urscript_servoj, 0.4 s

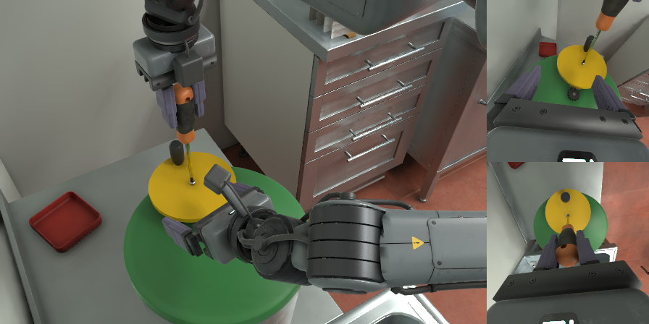R joints 120 5 -105 112 -68 23 112, 358 33 450, -1 0 -100, -100 9 0, 33. L joints 34 63 -48 116 -51 19 -136, 401 128 351, 1 -86 -52, -100 -2 0, 94. Torso joints 473. Base. Camera 619 501 920, -42 -53 -74, -78 62 0
servoj([2.0858, 0.0915, -1.8266, 1.9485, -1.1861, 0.4069, 1.9553]) # right
rq_move(166) # right
servoj([0.5971, 1.0950, -0.8381, 2.0278, -0.8824, 0.3373, -2.3790]) # left
rq_move(0) # left
set_torso([0.473])
set_base([0.000, 0.000, 0.0000])

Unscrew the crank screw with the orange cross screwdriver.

servoj([2.1673, 0.0696, -1.9085, 1.9697, -1.0671, 0.4380, 1.0405]) # right
rq_move(254) # right
servoj([0.5971, 1.0965, -0.8375, 2.0293, -0.8827, 0.3378, -2.3778]) # left
